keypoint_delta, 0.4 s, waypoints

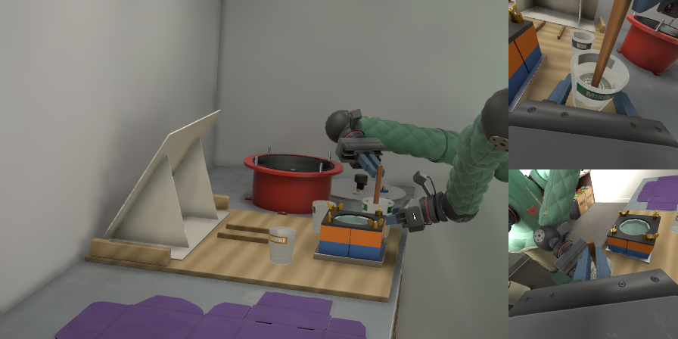R 324 409 2007, 35 37 -86, -93 -1 -38, 11. L 329 525 1994, -89 32 31, 33 0 94, 68. Base. Camera 576, 1 21 98, 100 -7 0

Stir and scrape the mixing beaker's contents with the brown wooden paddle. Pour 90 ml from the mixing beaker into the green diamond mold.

R502500531490500496510501504 L501500500498499496501499505 B500500500
